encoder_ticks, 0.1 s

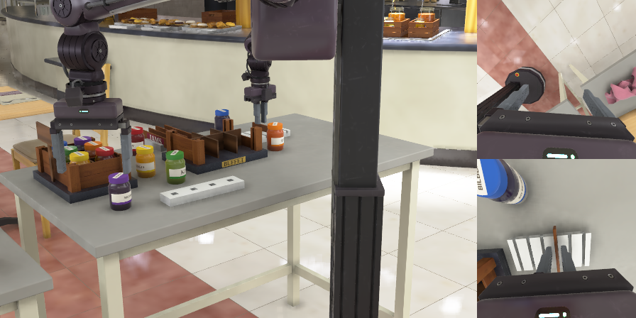R joints 63 96 -125 68 -31 22 -60, 156 -695 60, 0 1 -100, -72 -69 0, 18. L joints 118 80 -129 106 -78 2 -156, 400 421 245, 0 0 -100, 100 -2 0, 110. Torso joints 904. Base. Camera 45 1484 586, 8 -95 -29, -100 -8 -2
2764,3137,628,2826,1698,2295,1367,18,3396,2960,583,3258,1156,2065,270,110,904,0,0,2048

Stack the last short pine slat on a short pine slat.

2747,3107,595,2809,1754,2306,1406,18,3396,2960,583,3258,1156,2065,270,110,904,0,0,2048
